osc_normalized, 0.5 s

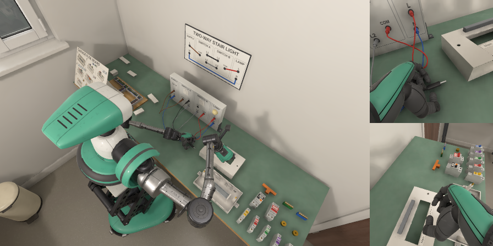R 452 -398 172, 46 24 -86, 0 -96 -26, 14, tips 17 27 106, 17 67 108, 6 44 74, -10 40 66, -22 39 60. L 422 -172 -3, 0 -44 -90, -100 -1 0, 13, tips 17 -27 106, 17 -67 107, 7 -43 74, -10 -40 66, -22 -39 60. Base. Camera -100 -571 1146, 45 39 -80, 68 -73 2

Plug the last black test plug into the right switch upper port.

[0.000, 0.000, 0.000, 0.000, 0.000, 0.000, 0.72, 0.000, 0.000, 0.000, 0.000, 0.000, 0.000, 0.000, 0.000, 0.000, 0.000, 0.000, 0.000, 0.000, 0.000, 0.000, 0.000, 0.000, 0.000, 0.000, 0.000, 0.000, 0.88, 0.000, -0.034, -0.001, 0.006, 0.046, 0.004, 0.000, 0.000, 0.000, 0.000, 0.000, 0.000, 0.000, 0.000, 0.000, 0.000, 0.000, 0.000]
